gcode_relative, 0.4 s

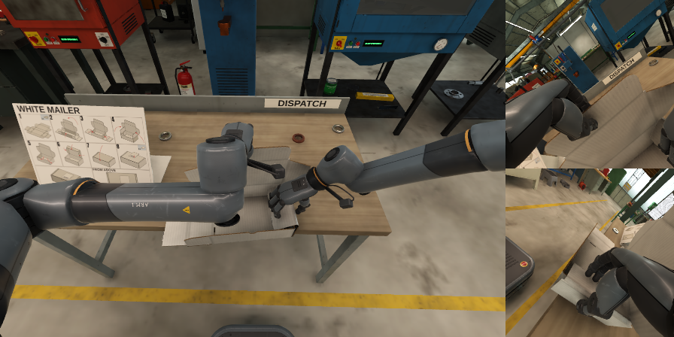R 456 -107 871, 1 3 -100, -9 100 3, 46, tips 17 16 123, 26 78 124, 6 79 125, -15 78 121. L 509 19 1067, 33 -3 -94, -94 5 -33, 0, tips 17 -38 123, 24 -52 125, 6 -51 124, -13 -49 120. Base. Head 0 50. Camera 126 0 1464, 64 0 -77, 0 -100 0

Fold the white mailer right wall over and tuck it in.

T1 G91 G1 X-0.5 Y0.4 Z-0.3 A0.0 B0.0 C0.0 S46.2
T2 G91 G1 X5.3 Y1.3 Z0.5 A-0.2 B1.3 C0.0 S0.5
